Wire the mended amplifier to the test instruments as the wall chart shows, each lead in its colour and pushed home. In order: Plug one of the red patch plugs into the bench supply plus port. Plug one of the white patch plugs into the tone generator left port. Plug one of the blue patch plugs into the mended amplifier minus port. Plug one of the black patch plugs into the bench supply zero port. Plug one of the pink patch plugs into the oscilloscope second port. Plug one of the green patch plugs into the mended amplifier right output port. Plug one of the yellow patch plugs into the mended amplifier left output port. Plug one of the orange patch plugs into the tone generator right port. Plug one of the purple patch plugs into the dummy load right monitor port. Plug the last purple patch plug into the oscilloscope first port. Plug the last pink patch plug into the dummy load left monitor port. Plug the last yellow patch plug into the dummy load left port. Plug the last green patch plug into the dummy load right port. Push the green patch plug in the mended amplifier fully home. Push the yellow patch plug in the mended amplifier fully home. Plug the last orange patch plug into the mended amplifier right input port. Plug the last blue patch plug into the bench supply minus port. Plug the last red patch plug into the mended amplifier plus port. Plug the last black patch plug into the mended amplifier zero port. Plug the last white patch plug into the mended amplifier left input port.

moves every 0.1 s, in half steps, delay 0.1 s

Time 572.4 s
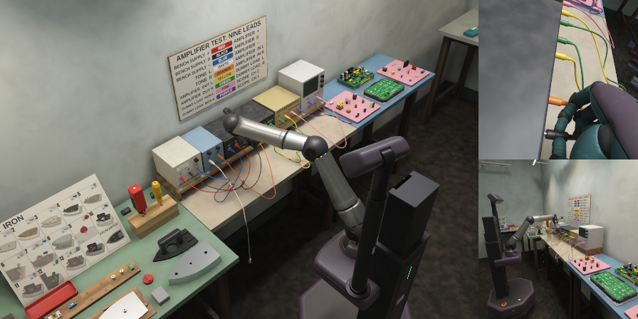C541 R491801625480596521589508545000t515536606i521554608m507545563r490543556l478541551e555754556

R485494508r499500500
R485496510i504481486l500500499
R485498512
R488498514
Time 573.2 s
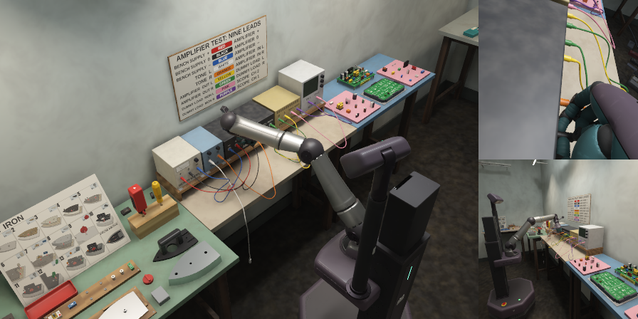C541 R488800626481596521589508544000t511538604i519555608m507545563r489543556l478541551e551757557

R487500508
R489500509
R493500509
hold
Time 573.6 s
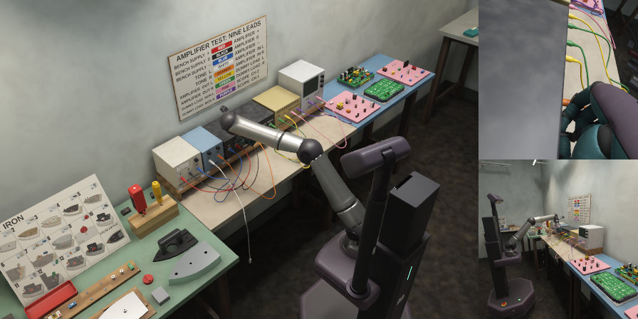C541 R488800627480596521589508544000t511538604i519555608m507545563r489543556l478541551e550758557

hold
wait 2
R493498507
R489498507
R487498508
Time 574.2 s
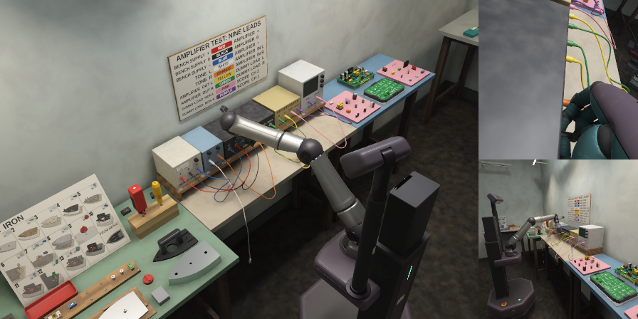C541 R488800627480596521589508544000t511538604i519555608m507545563r489543556l478541551e550758557

R487498506
R489500506
R491500507
R493500507
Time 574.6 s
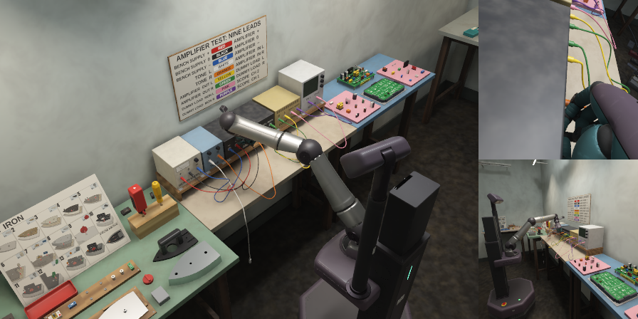C541 R488800627481596521589508544000t511538604i519555608m507545563r489543556l478541551e550759558

hold
R493500507
hold
R493500507
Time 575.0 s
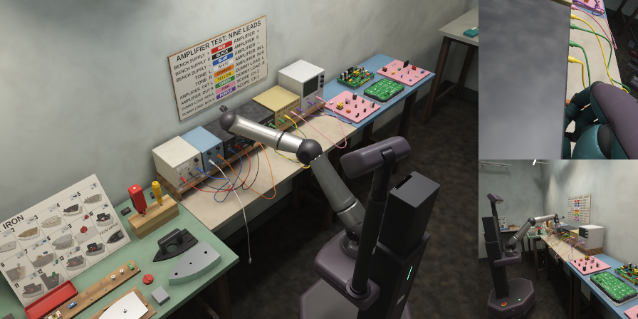C541 R488800627480596521589508544000t511538604i519555608m507545563r489543556l478541551e550759558

hold
hold
R499500504
R502498502e509498505
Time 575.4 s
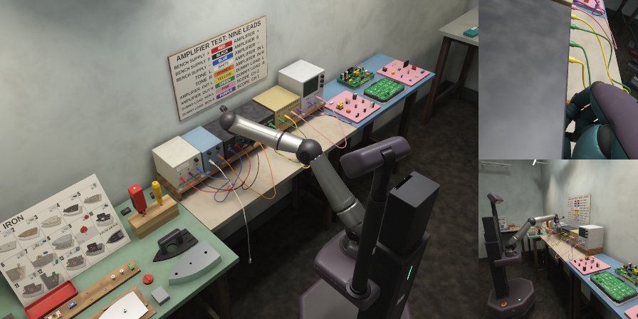C541 R488800628480596521589508544000t511538604i519555608m507545563r489543556l478541551e550759558

R504498499e509498505
Rt506513493i503484490
Rt502505498i501494497
Rt499499500i499501500
